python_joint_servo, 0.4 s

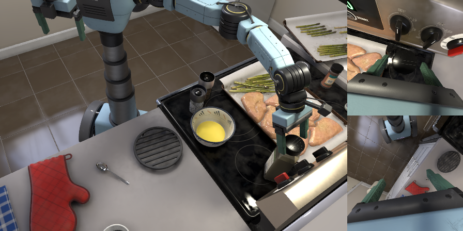R joints 118 11 -85 92 -62 99 -95, 356 19 350, 0 0 -100, 0 100 0, 110. L joints 101 67 -99 39 -98 69 -159, 477 763 204, 29 34 -89, 75 -66 -1, 86. Torso joints 360. Camera 989 489 890, -60 -10 -79, -23 97 4
right.servo_j([2.064, 0.184, -1.482, 1.599, -1.076, 1.722, -1.666])
right.gripper.move(0.110)
left.servo_j([1.763, 1.174, -1.731, 0.683, -1.715, 1.206, -2.767])
left.gripper.move(0.086)
torso.move(0.360)

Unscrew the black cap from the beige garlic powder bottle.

right.servo_j([2.065, 0.184, -1.482, 1.600, -1.075, 1.722, -1.665])
left.servo_j([1.736, 1.158, -1.726, 0.642, -1.696, 1.184, -2.789])
